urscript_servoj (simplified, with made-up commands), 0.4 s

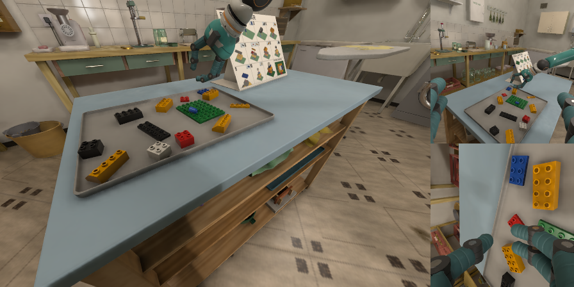R joints 57 99 -57 116 -125 29 50, 546 -380 883, 68 15 -72, -71 -12 -70, 21, tips 0 -19 145, 12 18 146, -12 19 147. L joints 21 52 31 141 -72 55 -104, 377 175 1136, 46 -89 -7, -89 -46 4, 126, tips 0 75 145, 12 -74 147, -12 -74 147. Torso joints 433. Base. Head -46 38. Camera 163 -62 981, 55 -57 -61, -72 -70 0
right: servoj([1.0004, 1.7269, -1.0025, 2.0281, -2.1880, 0.5070, 0.8725])
right: rq_move(213)
right: set_thumb([0.000, -0.019, 0.145])
right: set_index([0.012, 0.018, 0.146])
right: set_middle([-0.012, 0.019, 0.147])
left: servoj([0.3646, 0.9123, 0.5343, 2.4567, -1.2613, 0.9514, -1.8127])
left: rq_move(0)
left: set_thumb([0.000, 0.075, 0.145])
left: set_index([0.012, -0.074, 0.147])
left: set_middle([-0.012, -0.074, 0.147])
set_torso([0.433])
set_base([0.000, 0.000, 0.0000])
set_head([-0.8012, 0.6618])

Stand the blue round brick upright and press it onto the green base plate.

right: servoj([0.8684, 1.8614, -0.9902, 2.1292, -2.6384, 0.3868, 0.7800])
right: rq_move(212)
right: set_thumb([0.000, -0.020, 0.146])
right: set_index([0.012, 0.019, 0.147])
